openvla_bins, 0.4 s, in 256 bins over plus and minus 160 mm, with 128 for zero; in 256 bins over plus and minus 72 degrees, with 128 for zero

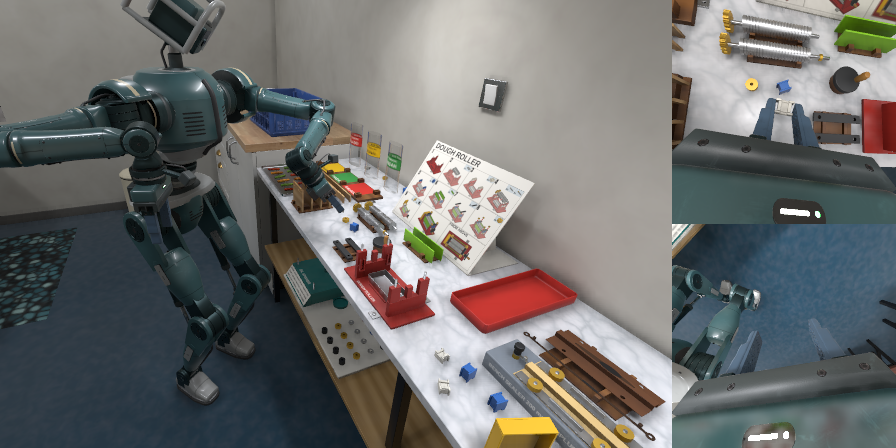R -396 13 819, -4 87 48, 12 48 -87, 66. L 7 -57 1154, 55 63 55, 30 47 -83, 24. Base. Camera 597, 4 -88 -48

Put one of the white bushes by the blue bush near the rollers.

128 128 128 128 128 128 153 127 157 142 128 128 128 0 128 128 128
